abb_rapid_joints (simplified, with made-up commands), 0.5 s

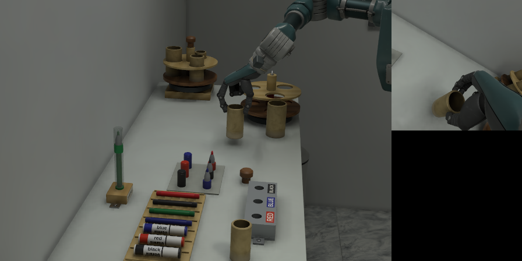R joints 92 9 -102 106 -129 80 -83, 487 142 108, 0 0 -100, 99 13 0, 42, tips 15 18 124, 24 74 125, 6 75 125, -10 40 61, -21 40 55. Torso joints 716. Base. Camera -294 1729 723, 46 -81 -36, -86 -50 2
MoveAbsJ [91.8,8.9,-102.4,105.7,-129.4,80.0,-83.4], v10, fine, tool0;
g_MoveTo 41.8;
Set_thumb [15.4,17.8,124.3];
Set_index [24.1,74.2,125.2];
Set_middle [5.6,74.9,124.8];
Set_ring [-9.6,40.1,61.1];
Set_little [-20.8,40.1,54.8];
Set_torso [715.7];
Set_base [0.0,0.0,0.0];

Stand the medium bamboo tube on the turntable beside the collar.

MoveAbsJ [102.9,12.9,-92.2,107.5,-114.6,83.3,-94.2], v300, fine, tool0;
g_MoveTo 26.8;
Set_thumb [17.1,42.0,118.9];
Set_index [22.7,61.7,122.4];
Set_middle [5.4,62.3,121.0];
Set_ring [-9.6,40.6,57.7];
Set_little [-21.1,40.9,51.9];
